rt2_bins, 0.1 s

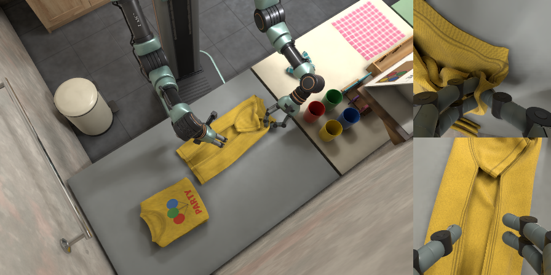R 576 -123 95, 0 43 -90, 87 45 21, 46, tips 0 -32 146, 12 31 147, -12 31 147. L 601 114 32, 12 -65 -75, 82 49 -29, 0, tips 0 7 142, 12 -10 146, -12 -10 146. Base. Camera 912 -323 1197, -30 15 -94, 42 91 1

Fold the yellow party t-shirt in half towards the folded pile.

0 128 128 128 128 128 128 161 128 128 128 128 128 128 128 128 128 129 126 128 128 129 129 255 128 128 128 128 128 128 128 128 128 126 134 127
